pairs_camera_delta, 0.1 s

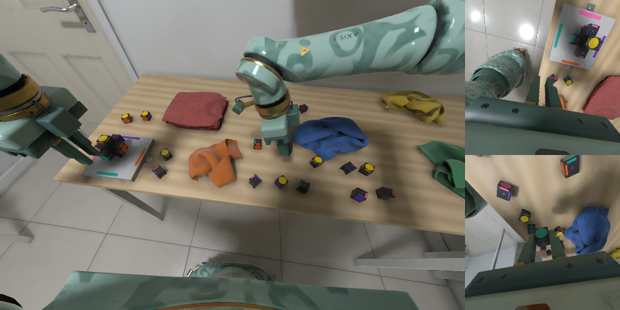R 136 -24 406, 41 59 70, 23 -81 55, 26. L -299 0 320, 0 57 82, 13 -81 57, 12. Base. Head 3 56. Camera 447, 0 -56 -83

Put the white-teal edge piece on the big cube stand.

R: position x=-39 y=-25 z=+2 rotation rx=-0.1 ry=-14.6 rz=-20.7 grip=-26 | L: position x=+0 y=+0 z=+0 rotation rx=+0.0 ry=+0.1 rz=+0.0 | base forward=+0 left=+0 turn_left=+0.0
